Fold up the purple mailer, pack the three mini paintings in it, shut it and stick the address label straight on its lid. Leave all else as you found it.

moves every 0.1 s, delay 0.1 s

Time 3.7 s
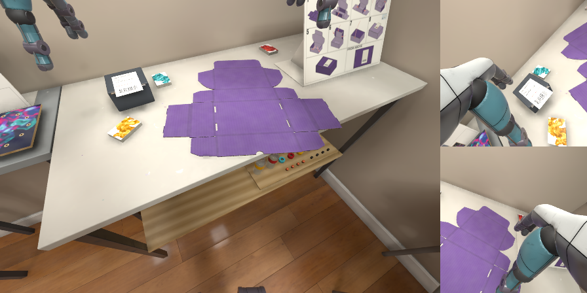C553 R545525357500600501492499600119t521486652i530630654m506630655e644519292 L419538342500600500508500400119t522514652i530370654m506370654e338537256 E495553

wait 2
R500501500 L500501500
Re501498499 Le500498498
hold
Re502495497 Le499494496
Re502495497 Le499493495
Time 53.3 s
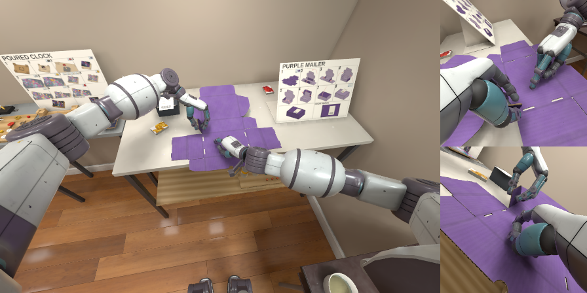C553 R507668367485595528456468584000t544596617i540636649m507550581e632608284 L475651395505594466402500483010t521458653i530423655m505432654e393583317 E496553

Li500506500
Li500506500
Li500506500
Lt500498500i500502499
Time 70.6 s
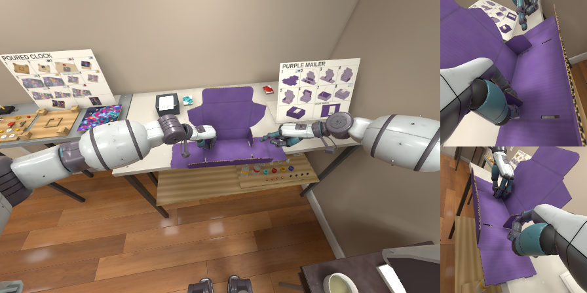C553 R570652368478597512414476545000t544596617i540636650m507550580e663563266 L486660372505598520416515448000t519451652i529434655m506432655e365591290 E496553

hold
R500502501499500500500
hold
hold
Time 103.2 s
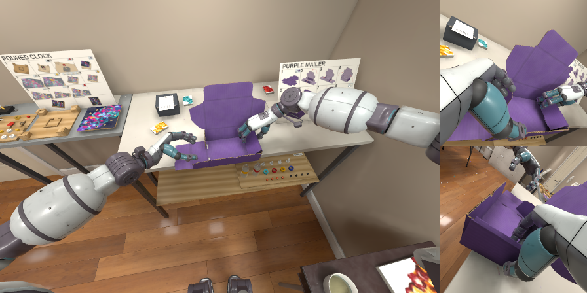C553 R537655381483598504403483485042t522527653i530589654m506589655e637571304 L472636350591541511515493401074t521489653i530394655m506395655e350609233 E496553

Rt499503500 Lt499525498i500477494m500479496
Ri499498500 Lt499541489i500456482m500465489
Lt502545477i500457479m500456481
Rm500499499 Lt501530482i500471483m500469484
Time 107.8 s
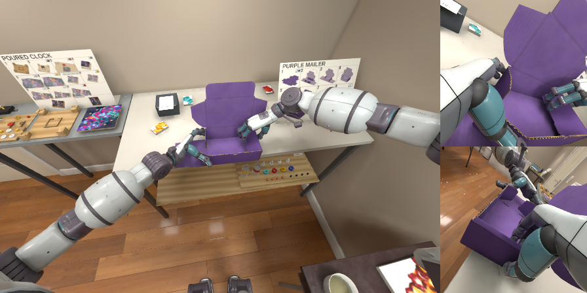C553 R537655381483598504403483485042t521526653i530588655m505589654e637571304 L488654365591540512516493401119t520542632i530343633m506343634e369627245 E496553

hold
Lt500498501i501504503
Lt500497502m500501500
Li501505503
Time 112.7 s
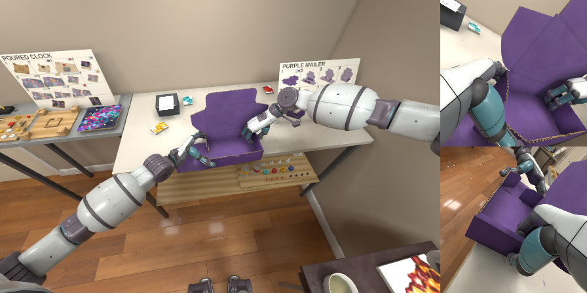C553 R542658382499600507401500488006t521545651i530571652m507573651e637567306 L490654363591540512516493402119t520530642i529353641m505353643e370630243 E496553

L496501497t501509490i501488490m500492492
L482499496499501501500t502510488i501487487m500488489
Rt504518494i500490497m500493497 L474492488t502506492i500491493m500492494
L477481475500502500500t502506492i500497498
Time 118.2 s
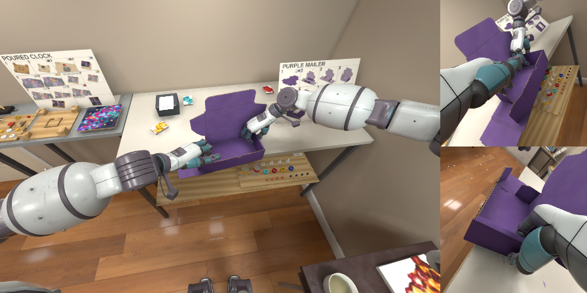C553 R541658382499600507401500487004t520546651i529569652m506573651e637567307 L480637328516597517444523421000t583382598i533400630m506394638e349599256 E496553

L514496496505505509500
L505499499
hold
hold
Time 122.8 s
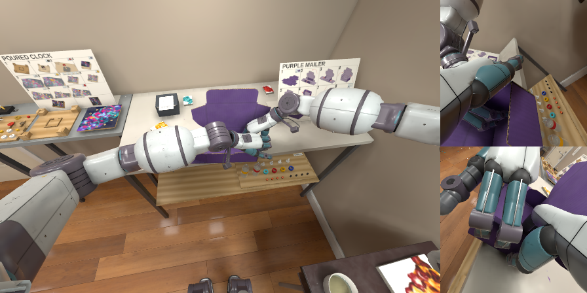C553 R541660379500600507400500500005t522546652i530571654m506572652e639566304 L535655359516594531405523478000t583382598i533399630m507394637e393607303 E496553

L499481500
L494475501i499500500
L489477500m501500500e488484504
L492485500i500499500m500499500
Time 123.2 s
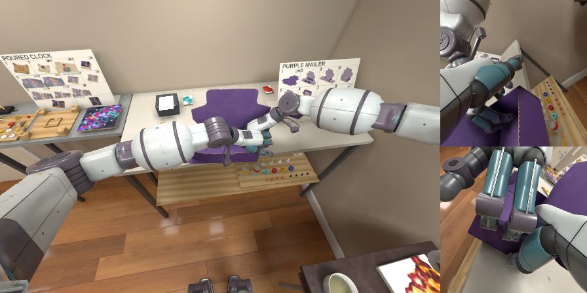C553 R541660379500600507400500500005t522546652i530571654m506572652e639566304 L534649359516594531405523478000t583382598i533400630m506396637e391604304 E496553

Li501500500
Lm500499500
hold
hold
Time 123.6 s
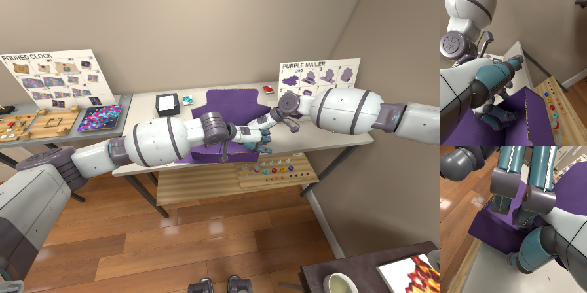C553 R541660379500600507400500500005t522546652i530571654m506572652e640566304 L532644359516594531405523478000t583382598i533399630m506395637e389601304 E496553

hold
L499507504500506500500
L498513507500512500500
L497514507500509500500
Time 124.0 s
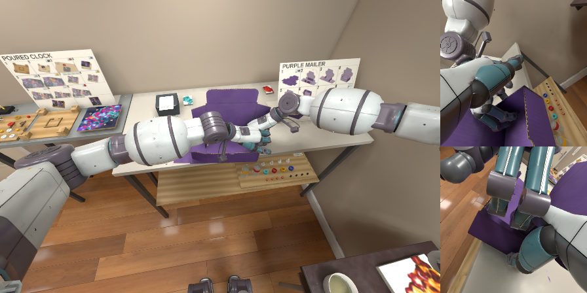C553 R541660379500600507400500500005t522546652i530571654m506572652e640566304 L532646360518594530404523484000t583382598i534399630m507395637e389599305 E496553

L499512504
L500512500
L500511500
L500515500i500500501
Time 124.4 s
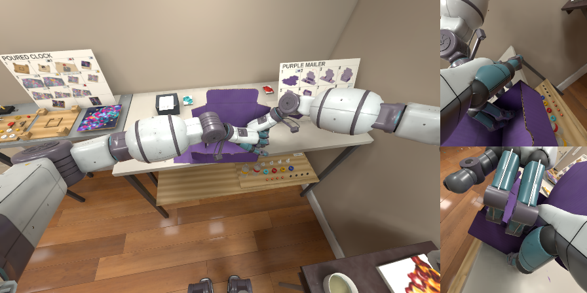C553 R541660379500600507400500500005t522546652i530571654m506572652e640566304 L531650361520594529404524489000t583382598i533400629m507396637e388597307 E496553

L500518500
L499518500m501499502
Li500499503m501499503
Li500500504m501499504
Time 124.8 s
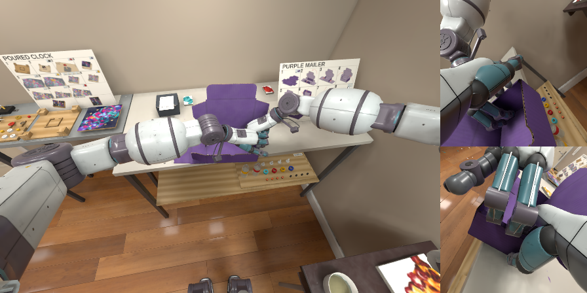C553 R542660380500600507400500500005t521545652i530571654m506572653e640566305 L532651362523593529404527489000t583382598i533399627m506395635e388598306 E496553

L500515501i500500504m501499504
Li500500504
Li501500504m502499504
hold
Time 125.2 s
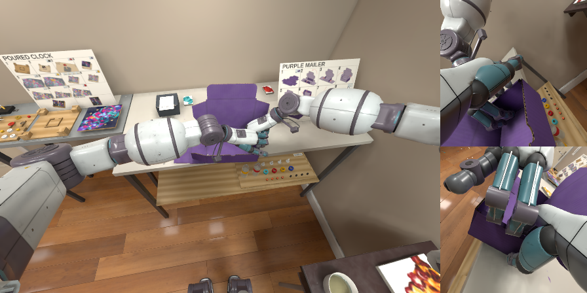C553 R542660380500600507400500500006t521545652i529571654m506572653e640566305 L532651361524593529405528489000t583382598i533399628m506395636e388598306 E496553

Rt500511497i500495499m501495498 Li501500504m502499504
R501504501t501518494i500490497m501493497
R501503501t501514496i500493498m501494497 Li500500504
R501502502t501509498i500496499m500495498 Lm502498504
Rt500505499i500498500m500498499
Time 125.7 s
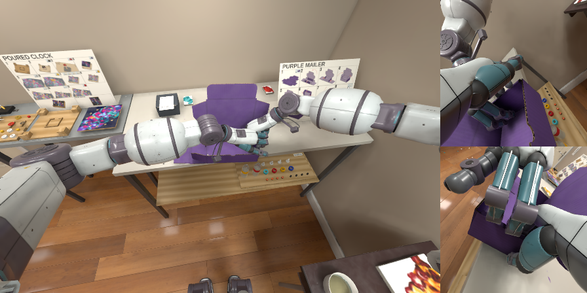C553 R542660380500600507400500500004t521546652i530570654m506571653e640566305 L532650361524593529405528489000t583382598i533399630m507395637e388598306 E496553

R500501503t500501500i500499500m500499500
Rt500500499i500500499m500500499 L500517501
R500501504i500501500m500501500
R500494504t500502499i500499500m500499500 L499509501498501506500
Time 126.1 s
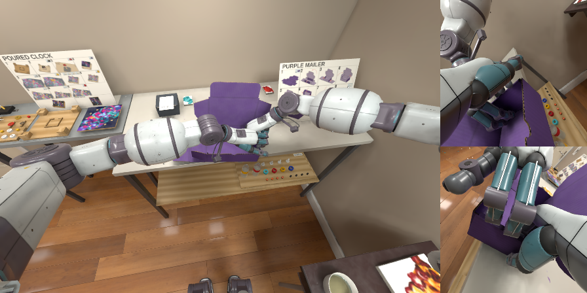C553 R541659380500600507400500500007t521543653i530570654m506572652e639566305 L532650361524592530405528489000t583382598i533398631m507393638e388598306 E496553

R501477503499498502500i500500501m500500501 L496490501497502508500i501502501m501501502
R502462502498497503500t500499500i500503500m500503500e506485497 L490472502496503509500i501502499m501502501
R502455501498497503500t500494500i500510500m500508500e506482497 L477464504495503509500i500501497m500502499
R504459499498496504500t500497500i500505500m500504500e505486497 L464470504495504508500m499502498
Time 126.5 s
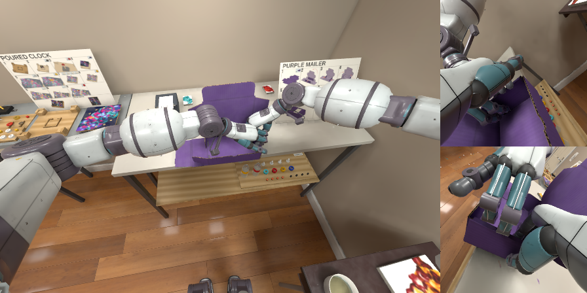C553 R541648380497600506400497497010t521543653i530572654m506574653e641563302 L528643361518595525402520491000t583382598i534400632m508394640e386592307 E496553

R510469499498493505500t500495500i500505500m500505501 L456477505494504507500
R517475502499491506500m500503501 L462481506495503505500m499500498
R522479504500490507500t500494500i500505500m500506501 L479490504i500499500
R520484503500491506500t500491501i500508501m500509501 L495499502498500502500
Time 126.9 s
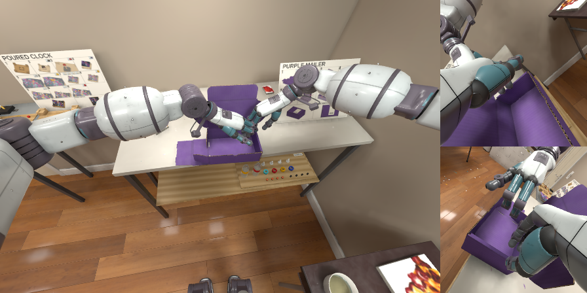C553 R546634380489599504401490486021t521537653i530579654m506580654e644559301 L512633363511597519401512495000t583382598i533400630m507395638e378578308 E496553

R512492502500495504500i500507500m500506500 L501501500
hold
Ri500502500
hold
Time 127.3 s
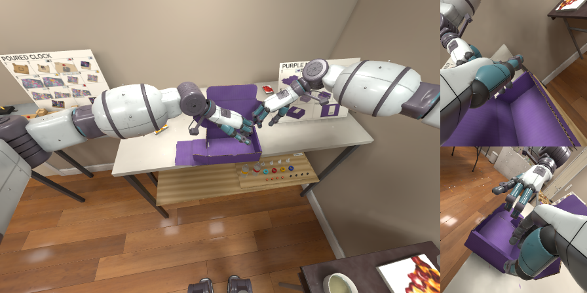C553 R550630381484599504403485480036t521530654i530586654m506587654e645559299 L511633363510598518401511495000t583382598i533399630m507395637e376577308 E496553

R500502500
hold
R502502499 L501502500
hold
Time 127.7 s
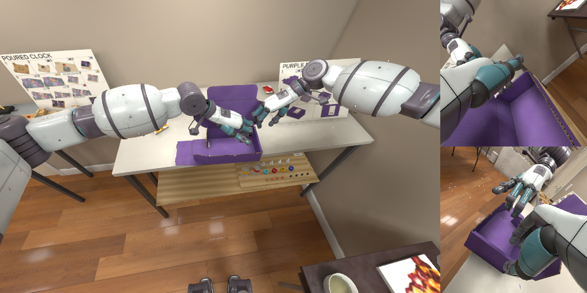C553 R550630381484599504403485480037t521529654i530587655m506587654e645559299 L511633363510598518401511495000t583382598i533399630m507395637e377577308 E496553

R501501499 L500502500
hold
hold
hold
Lt506507505i499498505m500499501
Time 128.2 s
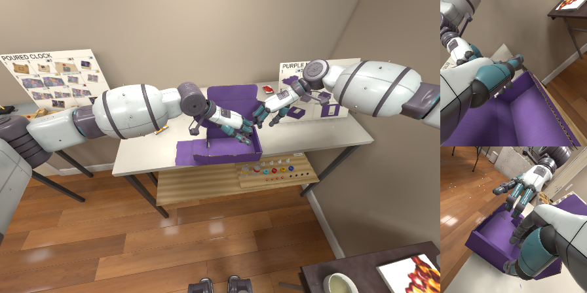C553 R551630381484599504403485480037t521529654i530587655m506587654e645559298 L511634363510598518401511495000t583382598i533399630m507395637e377577308 E496553

Lt515537524i498490517m499496505
Lt500575546i497479523m499489511
Lt459605550i498472515m499481514
Lt432596533i498485507m499481511
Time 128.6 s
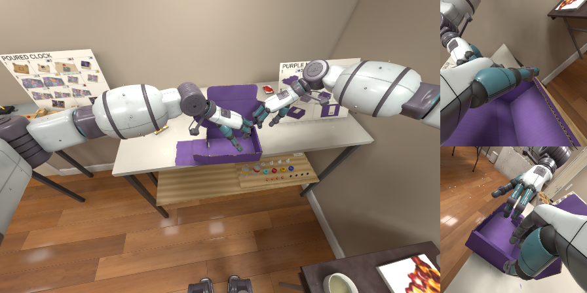C553 R551630381484599504403485480037t521529654i530587655m506587654e645559298 L511634363510598518401511495025t595430631i531382651m506387646e377577308 E496553

Lt437564511i499498502
Lt469530498i499501501m500494502
Lt487513497i500499500
Lt493505498
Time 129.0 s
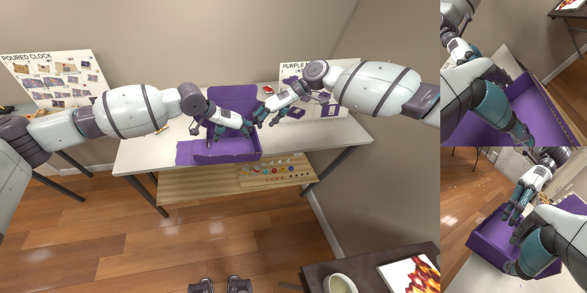C553 R551630381484599504403485480037t521529654i530587655m506587654e645559298 L511634363510598518401511495119t528511653i530372654m506370654e377577308 E496553

Lt494502499
R502497503501497500500t501498500i500502500m500502501 L503510502500500502500
R506491509501491500500i500503500 L509531506500498508500e520504513
R510486513501486500500i500502500m500502500 L512549509500497510500e527511515
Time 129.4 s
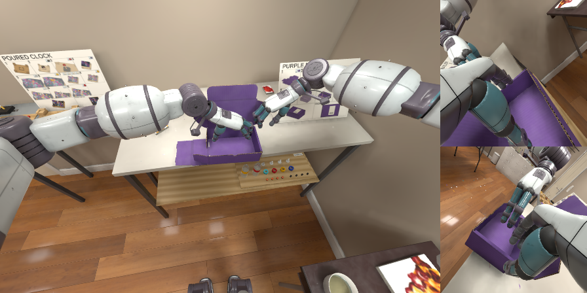C553 R551629382484599504404485477039t521528654i530588655m506588655e645559299 L512637364507598518401508494119t521514652i530370654m506369654e378578309 E496553

R512485516501484500500t500496500i500504500m500504500 L509555510501499507500e522519507
R511485516502484500500t500498500i500501500m500502500 L503550506e513522499
R509484514502484500500t500495500i500504500m500504500 L499536502e506517496
R506485513502484500500t500499500i500501500m500501500 L498522499e503511496
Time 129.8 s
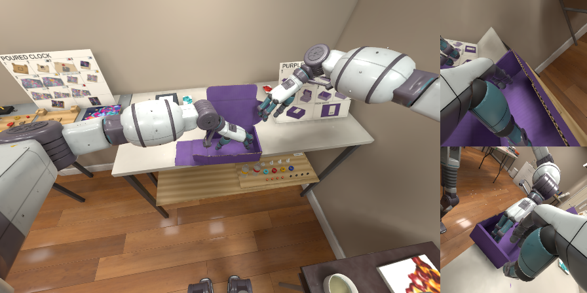C553 R555624386482598503411485458045t521525654i530591655m506591655e639558305 L514656366498598518400500493119t521514652i530370654m506369654e387584312 E496553

R500489513501484500500t500496500i500504500m500504500 L499510499e501505498
R493495513501485499500t500499500i500501500m500501500
R486501512501485499500t500496500i500504500m500504500e473497524
R479502509503489500500t500499500i500501500m500501500
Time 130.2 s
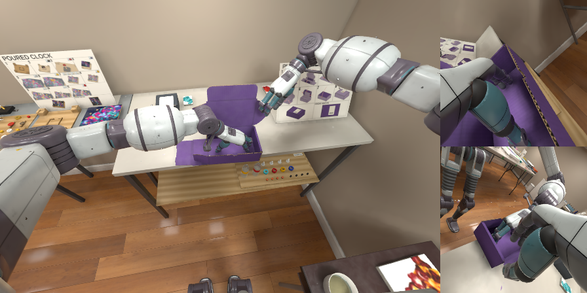C553 R555619393481598501424486436051t521522654i530594655m506594655e631557314 L515661367499598519400501493119t521514652i529370653m506370654e388587312 E496553

R471504504506499501500t500495500i500504500m500504500
R472506495508507502500t500499500i500501500m500501500
R481503486509511503500t500496500i500503500m500504500 Lm499500501
R490500483508514505500i500502500e531499472
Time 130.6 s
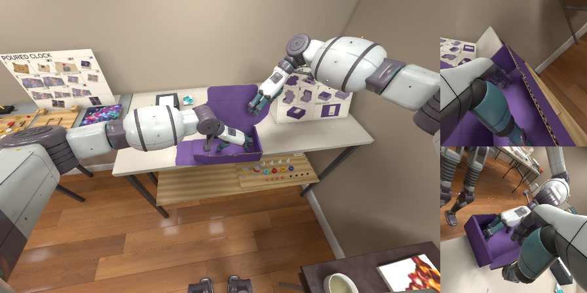C553 R544621393480597510425491435057t521519654i530597655m506597655e628558317 L515661367500598519400501493119t521514652i530370653m506369654e388587311 E496553

R496499486507516507500 Lm499501501
R498499490506518508500 Lt501500500i501501500
R498500492505518508500
R498498492504518508500
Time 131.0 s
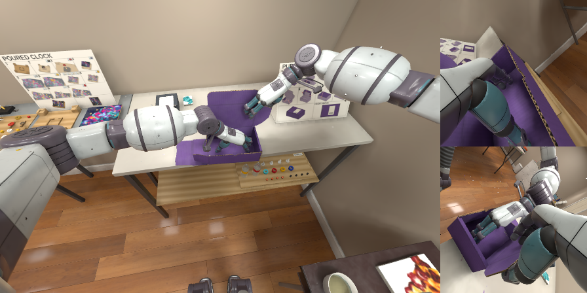C553 R541621389477595523413490451062t521516654i530599655m506600655e640559306 L515662367500598519400501493119t521514652i529370654m505370655e388587312 E496553

R496498491503519508500t501500500
R495498491502519509500t502501500e520498474 Lm501500500
R493497491500517508500t502507499i500496499m499498499 Lt501499500
R492497492498514507500t502516498i500491499m499495499
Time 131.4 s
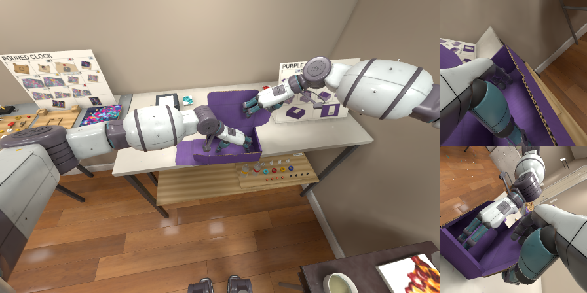C553 R539620386474590534404481477063t520516653i530599655m507600655e649559295 L515662367500598519400501493119t521514652i530370653m506370655e387587312 E496553

R491498494498510505500t503526496i500484498m500492498
R490498495498506503500t503531494i500483497m500491498 Lm500499500
R488498496498503501500 Lt500499500
R487499499497499500500t502523494i500488497m500490499
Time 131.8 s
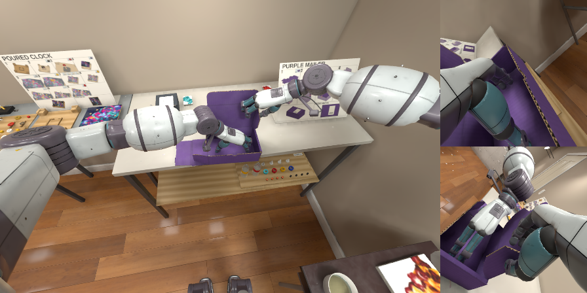C553 R536619384474590535404476489036t521532652i530584653m506592653e651558291 L514662367500598519400501493119t522514651i530371653m506371655e387587311 E496553

R485500501496495498500t501512498i500493500m500492500 Lt500499500i500502500
R483500505495492497500t501503501i500499501m500495501 Lt500498500i500503501
R483500510494489496500t498478506i500513504m500503503 Li500505501
R483502514493487496500t498476505i500515503m500504502e471502535 Lt500499501i501505502
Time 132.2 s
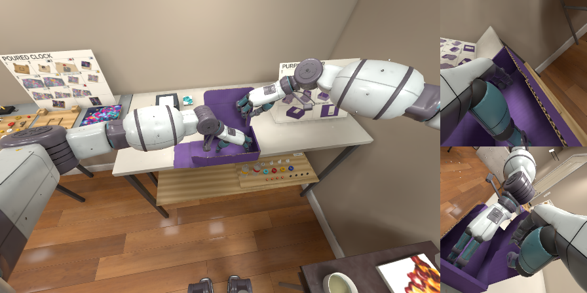C553 R531619384474592528404477485012t523546649i530575652m506583652e647559297 L515662367500598519400501493119t522513651i529372653m506370655e387587312 E496553

R484503518492487496500t498476503i500512502e466501537 Li501506502
R487502521493487496500t499486501i500503500e465502535 Li502507502
R489502522495489497500t498494500i500498500e467502531 Lt500501500i502508502
R492504517496493498500t498500500 Lt500501499
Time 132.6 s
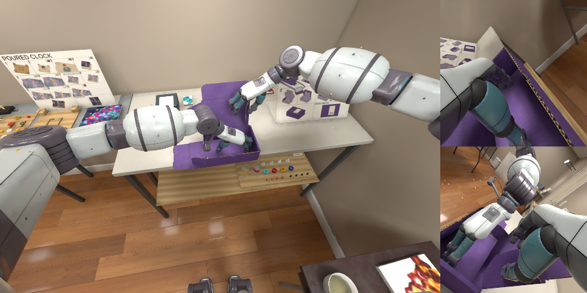C553 R525619390475596514407480469048t522520654i530589655m506586654e634560311 L515661367500598519400501493119t522513652i529375655m506370655e388587311 E496553

R496502510t497504500 Li502508502
R502499497500500499500t497507500 Lt500500499i502509502
R508497479501503499500t497508499 Li502510503
R515494468501505498500t497509499 Lt500500501
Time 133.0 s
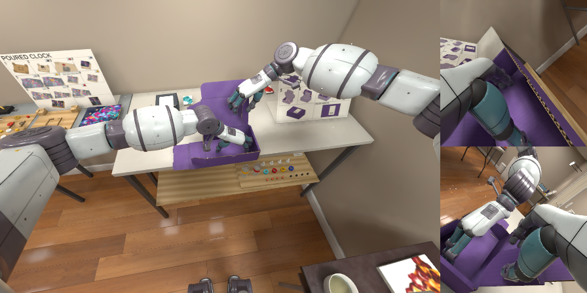C553 R523620392476597509408481465046t522520654i530587655m506587654e628560316 L515661367501598519400502492119t522514651i529376655m506370655e387587311 E496553

R521493466501506498500t498509499e533488470 Li502509502
R525493469501506498500t499508499e532487469 Li502507501
R527495472500505498500e530490468 Li502505501
R523498479500504499500t500504499e522493474 Li502503501
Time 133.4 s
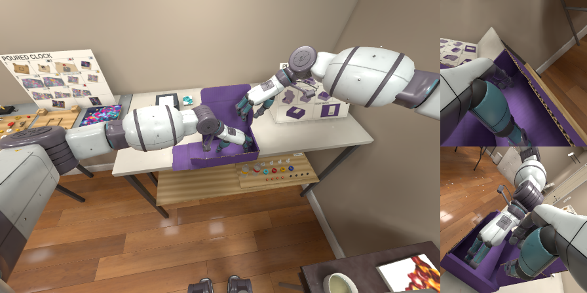C553 R533617378481597513405485473036t520530653i530587655m506587654e642555304 L515661367501598519400502492119t522514652i529379656m506370655e387587311 E496553

R512498491t501499500 Li502505501
Li502504501
Rt501497501 Li502503500
hold
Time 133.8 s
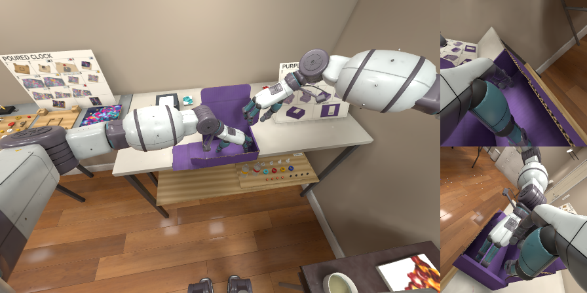C553 R537617374482597514404486476036t520530653i530587655m506587654e648554297 L515661367501598519400502492119t522514652i530379656m506370655e387587311 E496553

Rt501499500
hold
R500498500
R500498501 Li502505502
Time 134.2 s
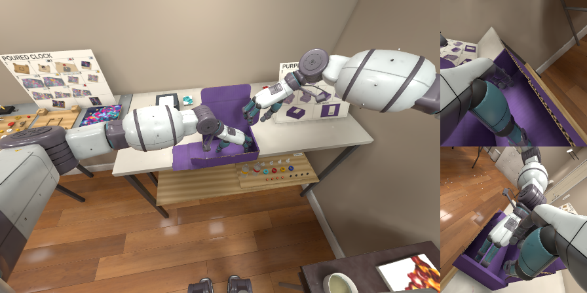C553 R537617374482597514404486476037t521529653i530587655m506587654e647554297 L515661367501598519400502492119t522514652i530378655m506370655e387587311 E496553

R500499501 Li501506502
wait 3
Li502505501
Li502504501
Li502503500
hold
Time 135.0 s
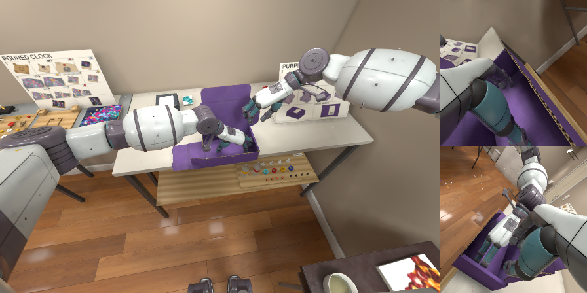C553 R537616374482597514404486476037t521529653i530587655m506587654e648554297 L515661367501598519400502493119t522514652i530379656m506370655e387587311 E496553

Li502503500
Li501506502
Rt500498500i500502500m500502500 L499505500i501507502
R501500500m500503500 L499508500i501508502
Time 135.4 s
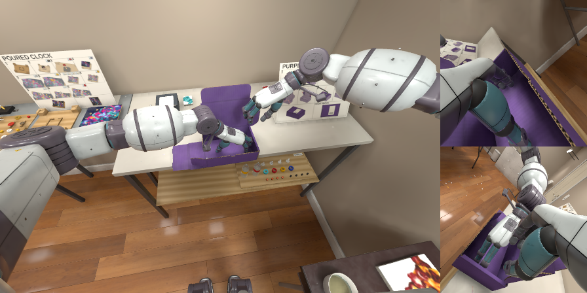C553 R537616374482597514404486476037t521529653i530587655m506587654e648554297 L515661367501598519400502493119t522514652i530378656m506370655e387587311 E496553

R502500500501499501500m500502500 L499511500i501504501
R503500501501498501500t500496500i500504500m500504500 L499512500
R504500501501498501500t500499500i500501500m500501500
R503500502501499502500t500496500i500504500m500504500 Li502503500
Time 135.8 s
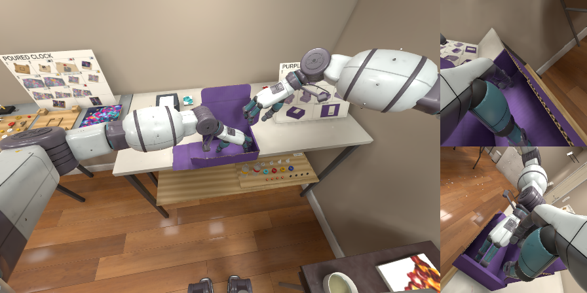C553 R538616374481597515405485474044t521526653i530590655m506590654e648554297 L515661368502598519400504493119t521514652i529379656m506370655e387588311 E496553

R503501502501499502500t500499500i500501500m500501500 Li503502500
R503501502501498501500t500495500i500504500m500504500
R502500502502498501500t500499500i500501500m500501500
Rt500496500i500504500m500504500 Li503503501
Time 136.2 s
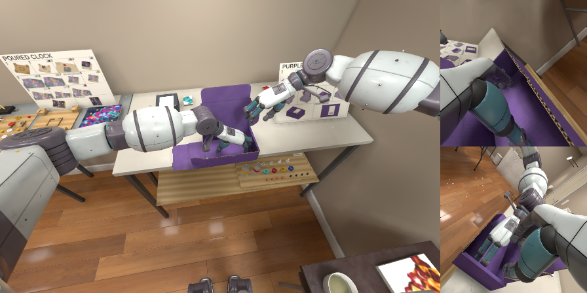C553 R539616374478596516406484472050t521523653i530593655m506593654e649555296 L515661367502598519400504493119t521514652i529379655m506370655e387588311 E496553

R501500504501499502500t500499500i500501500m500501500
R501502510503500503500t501496500i500504500m500504500 Li503504501
R500505517504501503500t501499500i500501500m500501500 Li503505501
R497507524505502503500t500496500i500504500m500504500
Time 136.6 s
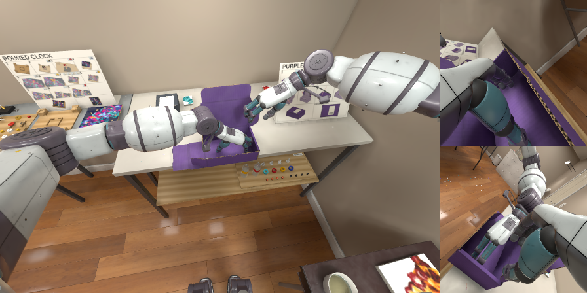C553 R539616377475595520406482471055t521520653i530596655m506596655e649556295 L515661368502598519400504493119t521514652i529379655m506370655e387588311 E496553

R495508528506503504500t500499500i500501500m500501500
R493507524506504504500t500495500i500504500m500504500e496505505 Li503506502
R493506516505505504500t500499500i500501500m500501500
R492502505503506503500
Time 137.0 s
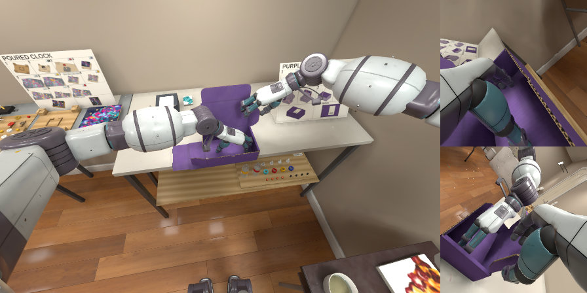C553 R537618386472592527406479473060t521518653i530598655m506599655e647559298 L515661367502598519400504493119t521514652i530379656m506370655e387588311 E496553

R492501496502506503500t500503500i500498500m500498500 Li502506501
R492500493501505503500m500499500
R492500494500505502500t500509499i500495499m500497499 Li502505501
R492500496t500499500i500497500m500497500
